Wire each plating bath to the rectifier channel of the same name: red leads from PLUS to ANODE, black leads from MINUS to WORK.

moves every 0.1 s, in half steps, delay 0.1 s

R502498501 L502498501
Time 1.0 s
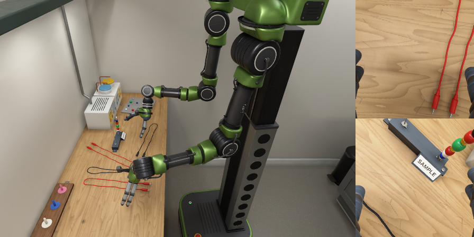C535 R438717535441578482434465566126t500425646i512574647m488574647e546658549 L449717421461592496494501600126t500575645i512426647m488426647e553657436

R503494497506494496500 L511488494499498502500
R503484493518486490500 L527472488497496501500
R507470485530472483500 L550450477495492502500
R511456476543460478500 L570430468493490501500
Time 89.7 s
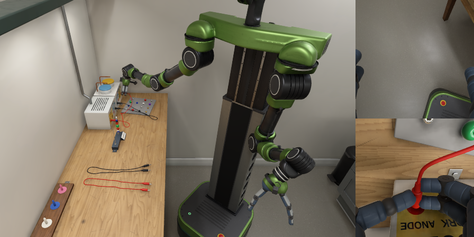C535 R398726651475596488519492402001t500493624i512511630m488511630e475662580 L595700383490585448412516544126t500575645i512426647m488426647e610693478

hold
R479496497
R479496497
R477496496
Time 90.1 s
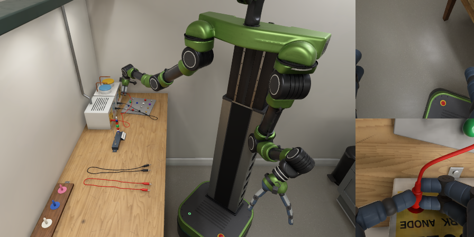C535 R397727651475596488519492402001t500493624i512511630m488511630e475662580 L594700383490585448412516544126t500575645i512426647m488426647e610693478

hold
hold
hold
R486496498
R493496497
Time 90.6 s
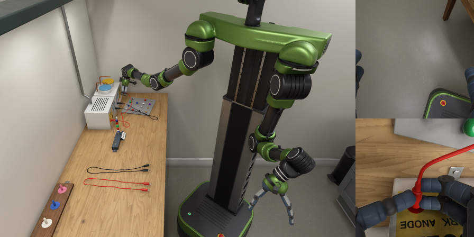C535 R397727651475596488519492402001t500493624i512511630m488511630e475661580 L595700383490585448411516544126t500575645i512426647m488426647e610693478

R499496497
R503496497
R503496497
hold
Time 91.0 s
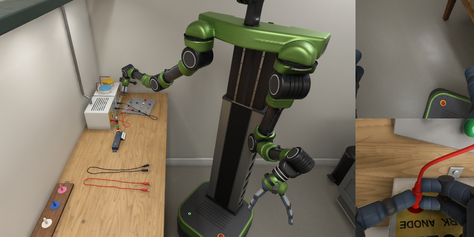C535 R397727651474596488519493402001t500493624i512511630m488510630e476663580 L594700383490585448411516544126t500575645i512426647m488426647e610693478

hold
R502496496
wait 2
Rt500516488i500483488m500483489
Rt500506497i500492495m500493495
Rt500492503i500504499m500505499
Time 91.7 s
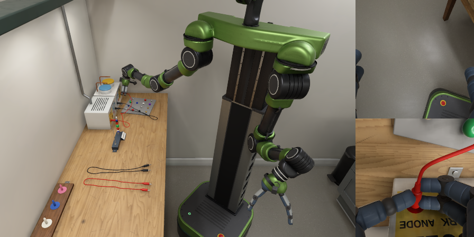C535 R397726651475596488519493402001t500492624i512511630m488510630e476663579 L594700383490585448412516544126t500575645i512426647m488426647e610694478

Rt500487505i500509500m500510501
Rt500486505i500509500m500511501
Rt500489504i500508501m500508502
Rt500496501i500503500m500503500
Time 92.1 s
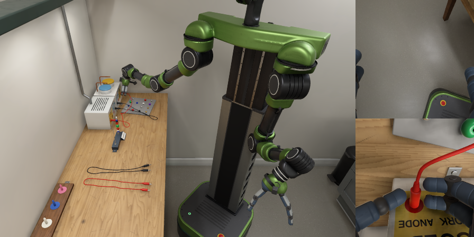C535 R398726651475596488519493402022t500480629i512519630m488519630e476663579 L594700383490585448411516544126t500575645i512426647m488426647e610693478

hold
Rt500502500i500499500m500499500
hold
R509488500t500501500
R519468502
R536448503505508498500
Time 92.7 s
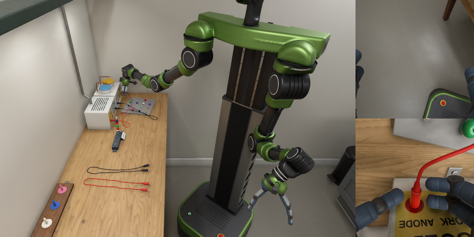C535 R398726651475596488519493402024t500479630i512520631m488520631e476663579 L594700383490585448412516544126t500575645i512426647m488426647e610693478

R557434500515524491500
R569438474526542490500
R571450436535558496500
R564468399535566509500
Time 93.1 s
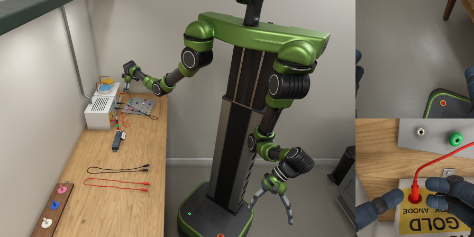C535 R405717651477597497509499400024t500479630i512520631m488520631e481670574 L594700383490585448412516544126t500575645i512426647m488426647e610693478

R556482378530570525500
R550490371520566533500
R547494368507562534500
R545496367493556530500
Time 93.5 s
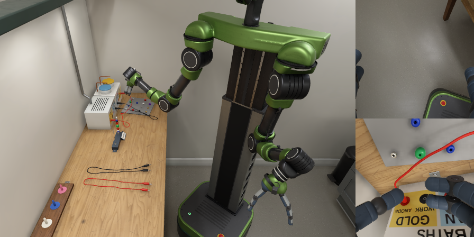C535 R414713634472593523471515405024t500479630i512520631m488520631e492686554 L594700383490585448412516544126t500575645i512426647m488426647e610693478

R545498367483550523500
R544498364476548518500
R544498364471548515500
R544500364470548517500
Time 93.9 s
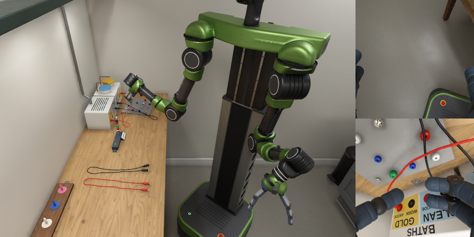C535 R422712609465590527440501420024t500479630i512520631m488520631e503692541 L594700383490585448412516544126t500575645i512426647m488426647e610693478

R544500364471546520500
R545502362474538528500
R547500363480530535500
R550502362479524541500
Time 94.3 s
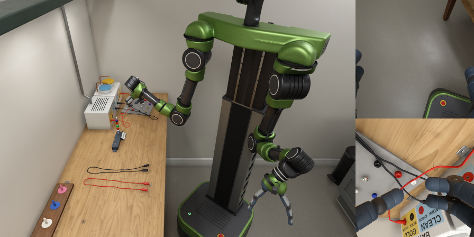C535 R428712590461589524424484437024t500479630i512520631m488520631e510694536 L594700383490585448412516544126t500575645i512426647m488426647e610693478

R549502364475524546500
R549502364465530548500
R545502367455538545500
R543502372444544540500
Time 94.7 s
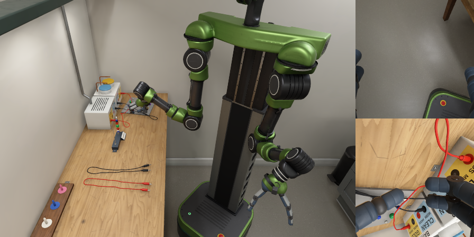C535 R435713567443580520423458452024t500479630i512520631m488520631e530695528 L594700383490585448411516544126t500575645i512426647m488426647e610693478

R539502381436548534500
R537502389431552526500
R534500397429554516500
R532500400427556506500
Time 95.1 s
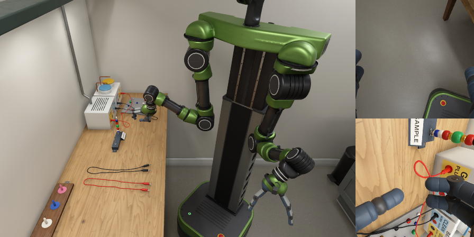C535 R442713547431572513427432490024t500479630i512520631m488520631e546693526 L594700383490585448411516544126t500575645i512426647m488426647e610693478

R530500401427556497500
R531500398429554487500
R532500391429550478500
R534502382434546467500
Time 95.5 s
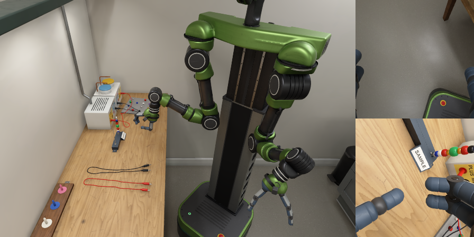C535 R448712528434575505434440545024t500479630i512520631m488520631e552692527 L594700383490585448411516544126t500575645i512426647m488426647e610693478

R538504374439538459500
R537510370449530453500
R536516367461522445500
R534526368475522440500
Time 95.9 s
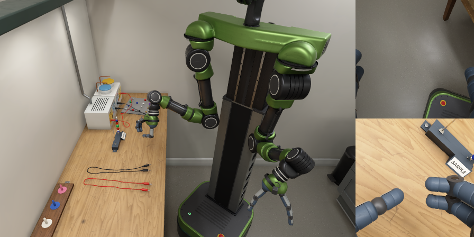C535 R454713508452587491438474574024t500479630i512520631m488520631e548693531 L594700383490585448411516544126t500575645i512426647m488426647e610693478

R533534370489528433500
R532542376503536431500
R530544386515542432500
R524540403521540439500
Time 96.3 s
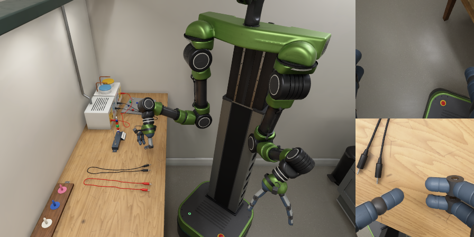C535 R459718489480597490445497583024t500479630i512520631m488520631e537695532 L594700383490585448412516544126t500575645i512426647m488426647e610693478

R518534427522532453500
R513522453516522470500
R507512475509512484500
hold
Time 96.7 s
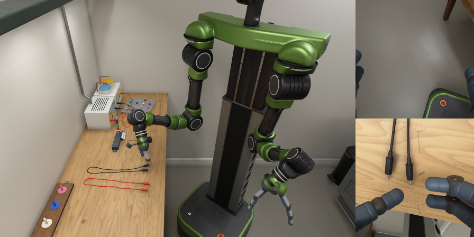C535 R463725476510599504463500593024t500479630i512520631m488520631e524695528 L594700383490585448412516544126t500575645i512426647m488426647e610693478

R503500499
hold
hold
hold
hold
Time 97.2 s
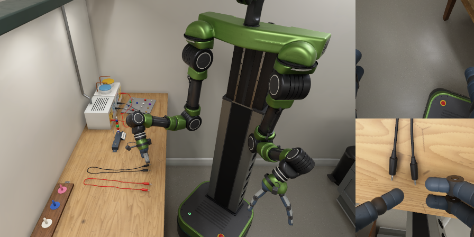C535 R463725475511599505464500593024t500479630i512520631m488520631e523695528 L594700383490585448412516544126t500575645i512426647m488426647e610693478

R501500503
R500500504
hold
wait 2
R496520500500502500500
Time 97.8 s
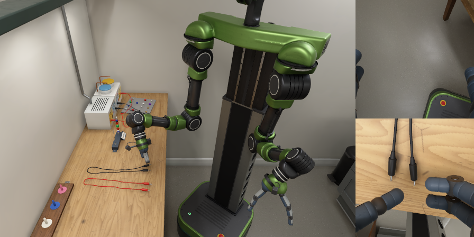C535 R463725475511599505464500593024t500479630i512520631m488520631e523695528 L594700383490585448412516544126t500575645i512426647m488426647e610693478

R490540498500504500500
R490556498500506500500
R492556498
R496552500
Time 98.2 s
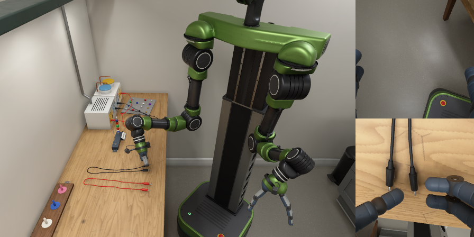C535 R462732475512599504466500594024t500479630i512520631m488520631e523695528 L594700383490585448412516544126t500575645i512426647m488426647e610693478

R498544499
R500530500
hold
hold
